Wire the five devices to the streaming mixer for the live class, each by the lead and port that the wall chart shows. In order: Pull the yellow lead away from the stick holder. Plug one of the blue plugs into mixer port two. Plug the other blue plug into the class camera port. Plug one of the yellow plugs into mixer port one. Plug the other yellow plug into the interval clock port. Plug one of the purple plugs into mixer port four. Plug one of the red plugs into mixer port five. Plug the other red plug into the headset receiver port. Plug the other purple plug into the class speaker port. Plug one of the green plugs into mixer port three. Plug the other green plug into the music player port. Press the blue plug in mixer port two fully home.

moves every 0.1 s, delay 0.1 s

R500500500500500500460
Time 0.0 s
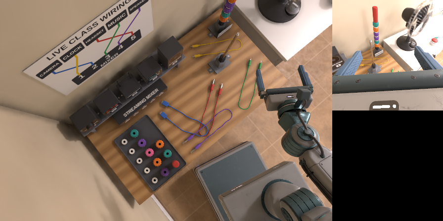C581 R585683310502539592599485505110e626638183

R502510505498500500460
R504525512495500501460
R506540519492499501460
R507548523491499501460
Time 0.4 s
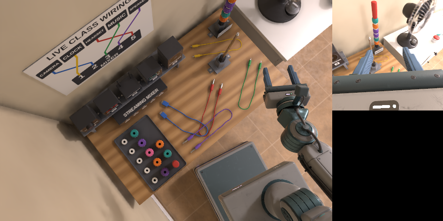C581 R586690313501543590599486505047e625637186

R508552525490499502486
R507553526490499502500
R507553526491499502500
R506552526492499502500
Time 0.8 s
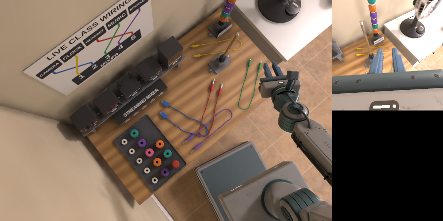C581 R589711324499555584599489509018e618636201

R506552526493499502500
R506552527495500501500
R505551527496500501500
R503550529497500502500
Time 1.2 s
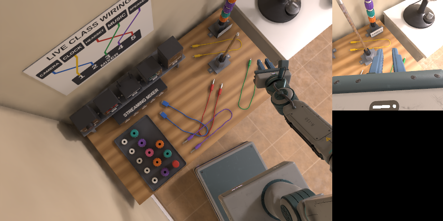C581 R592732335497562578599492510018e612639222

R503549530498501503500
R502549531500501503500
R501548532502502503500
R500547532503502502500
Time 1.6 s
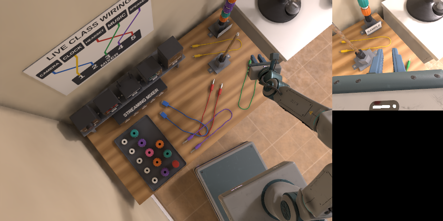C581 R593752348496564577599496509018e613647245

R499546532504502502500
R499546532504502502500
R500545530504502502500
R500542525504502502500
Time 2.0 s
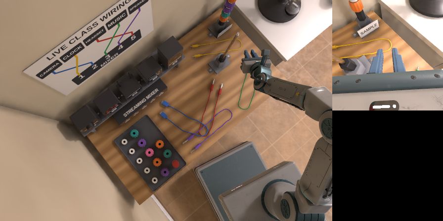C581 R593772361496560580600498506018e616663266

R499537517
R500532509502501501500
R500521504
R500510501
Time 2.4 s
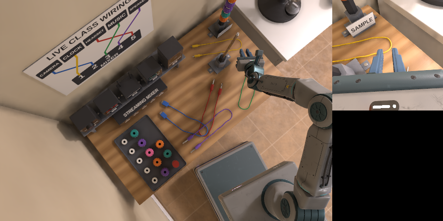C581 R593787367497558582600500504018e618677278

hold
hold
R501500501
R503504510
R504509519
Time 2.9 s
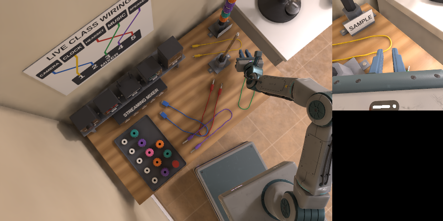C581 R593788367497557582600500504018e618680280

R504514521
R503515516
R501514509
R500512505
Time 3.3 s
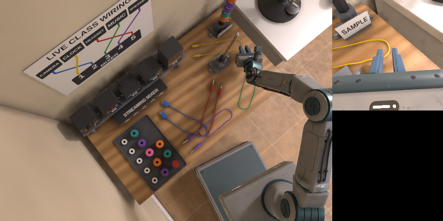C581 R594793375497557582600500504018e619686284

R500509502
R500506501
hold
hold
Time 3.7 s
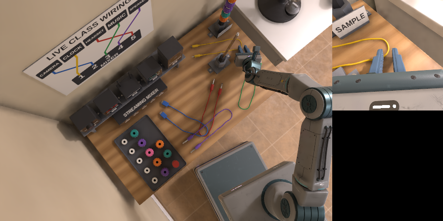C581 R594796376497557582600500504018e619689286

R500503500500500499482
hold
hold
R501493500499500500500
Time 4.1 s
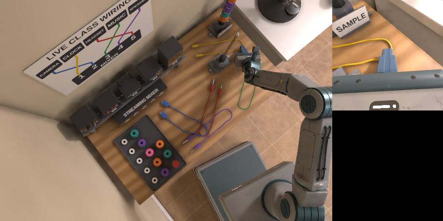C581 R594796376497557582600500504000e618690286

R502479499
R501463499
R501455498500501500500
R500453499
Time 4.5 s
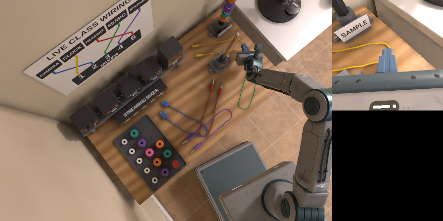C581 R594789376497557582600500504000e618683282

R500453499
R500453498499501500500
R501453498
R501453497500501500500
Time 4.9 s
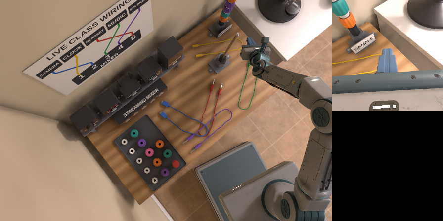C581 R595770375498557582600500503000e616670273

R501454495500502500500
R500454492500502499500
R499454490500503499500
R501455487500504500500
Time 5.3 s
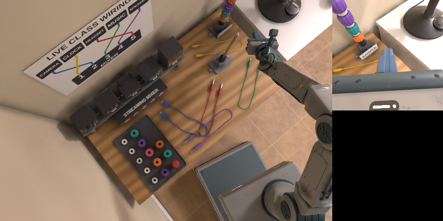C581 R595751373500558582600500501000e611659261

R501456484500504500500
R501462483500504500500
R500470485500504500500
R500477487500504499500e473493475
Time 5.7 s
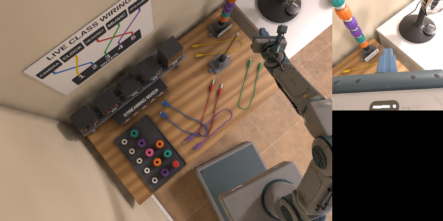C581 R595733367504558582600500496000e601650247

R500478487501504499500e486493477
R501473482501505500500e508487476
R502470477500506500500
R501469475499506500500
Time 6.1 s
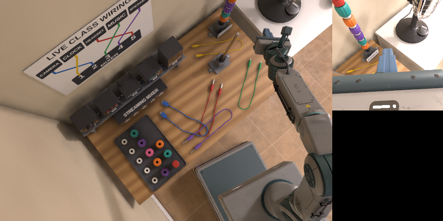C581 R595723361508557582600500490000e596646237

R500473476499506500500
R500478481500505500500
R500483486500504500500
R500490492
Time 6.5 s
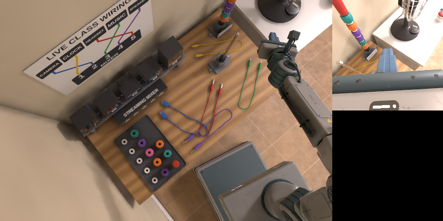C581 R595712351515557581598500482000e604641226

hold
hold
hold
R502516505500502500518
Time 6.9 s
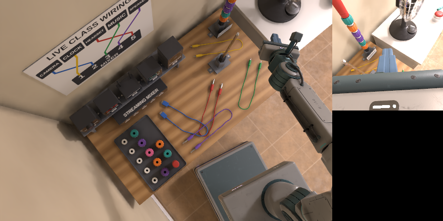C581 R595709349516558580598500480000e605640224

R506532510500504500500
R507547515500505500500
R508551516500505500500
R508554516500504500500
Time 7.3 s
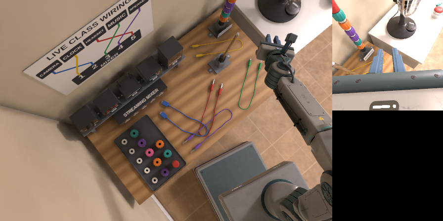C581 R597720353520558579597500476018e599643231

R507555517
R504555518
R503554518500499500500
R500554519500496500500
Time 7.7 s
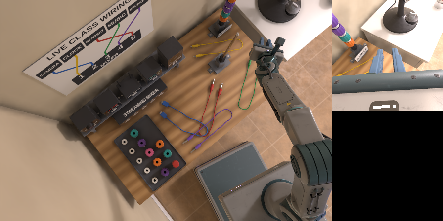C581 R599742360523558579596499473018e589653246

R498554520500493500500
R495553521500490501500
R493552520500488501500
R493548517501489501500
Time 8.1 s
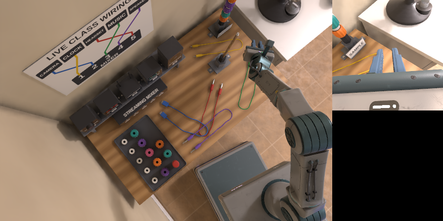C581 R599765368516558580598499481018e594665264

R494544513501491501500
R496537508
R498529504500497500500
R499517501
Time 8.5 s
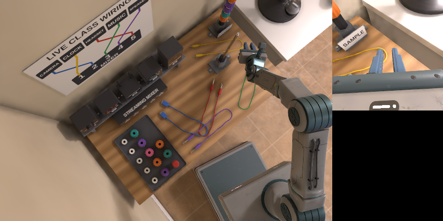C581 R597783374506557582600500492018e602677277

hold
hold
hold
R498505509e494508504
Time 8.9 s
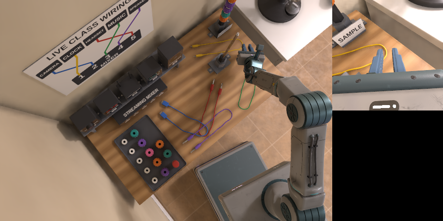C581 R596787374505557582600500494018e603680279

R496512517
R495517518
R498516513
R500513508501500500500
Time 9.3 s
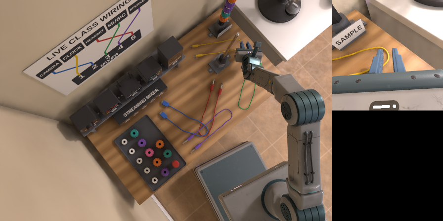C581 R595792379505558581600500494018e601686282

R500512505
R500509502
R500506501
R500503500
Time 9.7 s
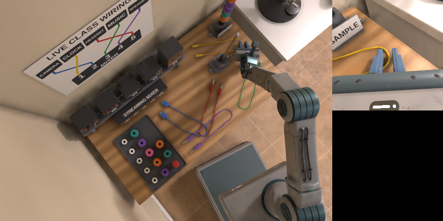C581 R595797381505557582600500494018e601691284

hold
hold
R500501500499500500482
hold
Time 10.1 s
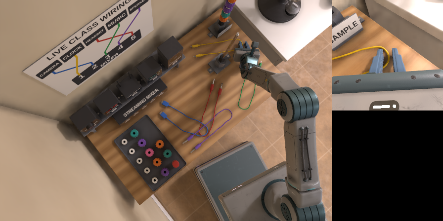C581 R595797382505557582600500494018e601691285

R502501500
hold
R501493499
R501478497500500500500
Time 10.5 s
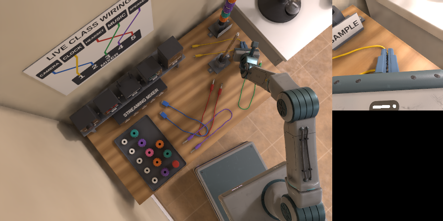C581 R595797382505557582600500494002e601691285

R500463496
R500456494
R499454494
R500453494
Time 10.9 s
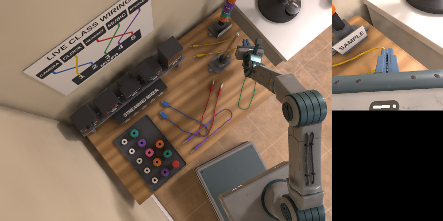C581 R595785380505557582600500494002e601682280

R500452494
R500453494
R500453493
R500454491
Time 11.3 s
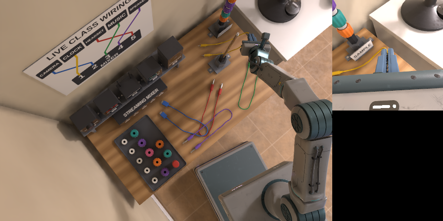C581 R595766377505557582600500494002e600668269

R500454489500501500500
R500455487500502500500
R500455484500502500500
R500456481500503500500
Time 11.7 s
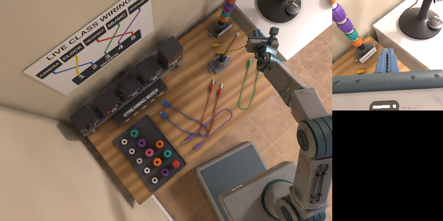C581 R595747373506557582600500493002e597658257

R501457479500503500500
R500459477500504499500
R501461475500504499500
R499461473500505499500e458501457
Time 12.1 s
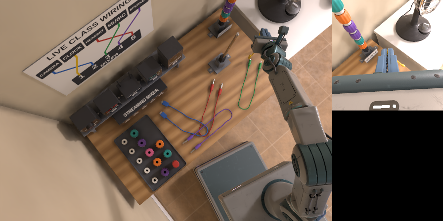C581 R596730364509558581599500489002e587651241

R501464474500505500500e464503460
R501468476500505500500e470505465
R500474480500504499500
R501479484500503499500
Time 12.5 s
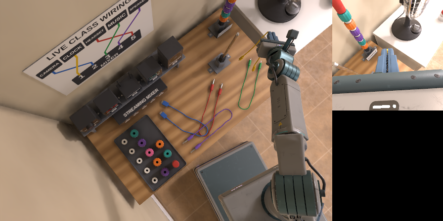C581 R595716353513558581599501483002e573651225

R501486490500502499500
R501494495
R500499499
hold
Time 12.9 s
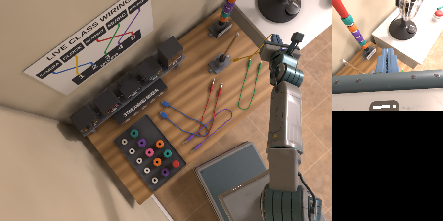C581 R595709349516558580598500481002e569652219

hold
hold
hold
hold
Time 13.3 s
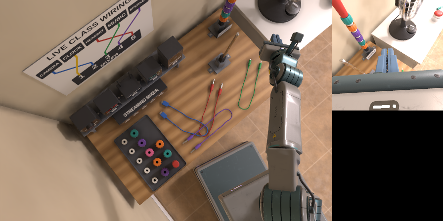C581 R595710349516558580598500481002e568652219

hold
hold
hold
hold
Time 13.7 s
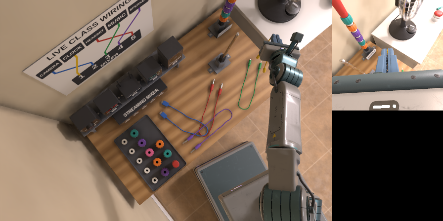C581 R595710349516558580598500481002e568653219

hold
hold
hold
hold
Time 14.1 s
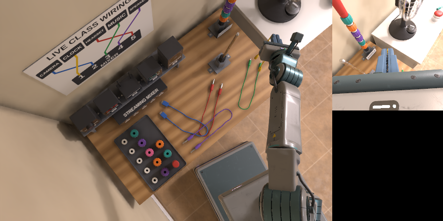C581 R595710349516558580598500481002e568653219

hold
hold
hold
hold
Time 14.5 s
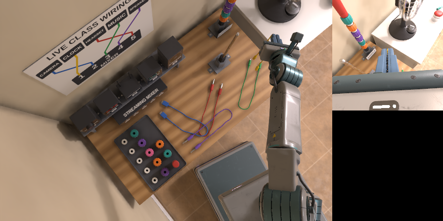C581 R595710349516558580598500481002e568653219

hold
hold
hold
hold
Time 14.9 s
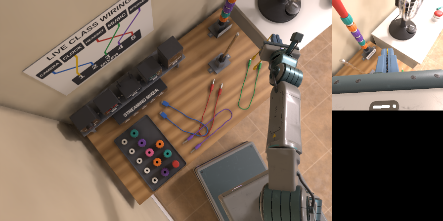C581 R595710349516558580598500481002e568653219

hold
hold
hold
hold
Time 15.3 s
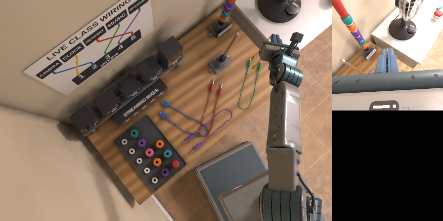C581 R595710349516558580598500481002e568653219

hold
hold
hold
hold
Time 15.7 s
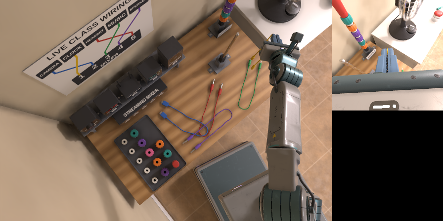C581 R595710349516558580598500481002e568653219

hold
hold
hold
hold
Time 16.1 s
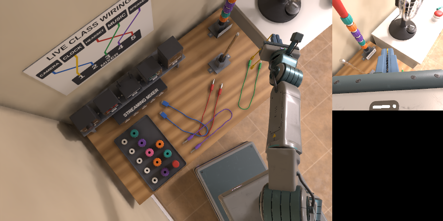C581 R595710349516558580598500481002e568653219

R498500498
R495499496
R491499493501501500500
R487499490
R482500486
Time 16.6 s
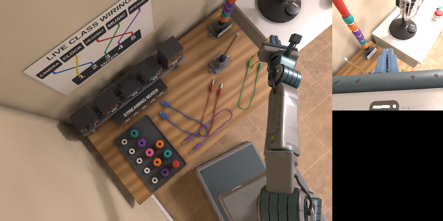C581 R594709347516558580598500480002e566653217

R478499483500501500500
R474500481
R469500479500501500500
R464501479500501500500
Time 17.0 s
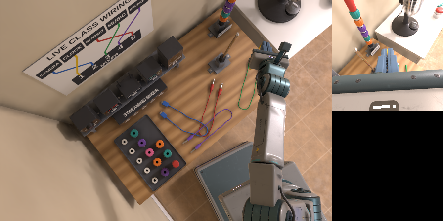C581 R585709341517557580598500479002e558658209

R459501479
R454501482500502499500e469533476
R452501485e470536480
R450503489500502500500e472537486
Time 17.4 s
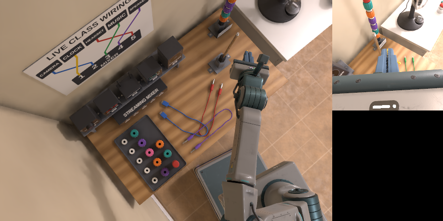C581 R569710332518557580597500478002e546669198

R449504493
R448504498500501500500
R448505502
R449507506501501500500
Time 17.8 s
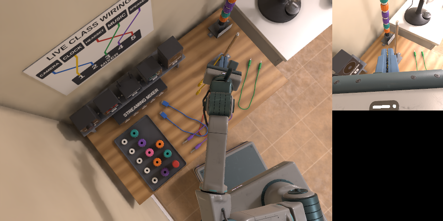C581 R548711329520557579597500476002e536684195

R452510507
R458513506500501500500
R465516504
R475519501
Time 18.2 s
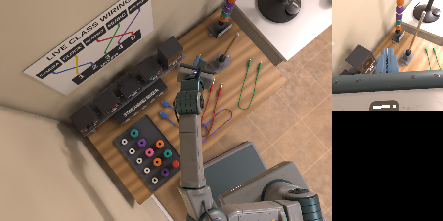C581 R528715331522557579597500474002e530697199

R483521498
R492524493
R499527489500501500500
R508531485
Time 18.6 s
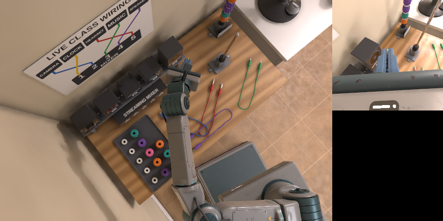C581 R520724331522557579596500474002e527704199

R516534482
R524535479
R529536477
R532537476500500500500e504499474
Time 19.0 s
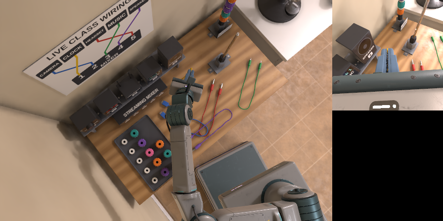C581 R526737324522557579596500473002e526708190

R534539477e505496476
R534539477e506493480
R533539477e506491485
R532539478500499500500e507485491
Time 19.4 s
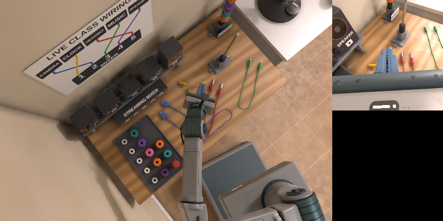C581 R539753314522557579596500473002e528707180

R532540479e507478498
R532540480
R530539482499500500500
R529537483e515451543
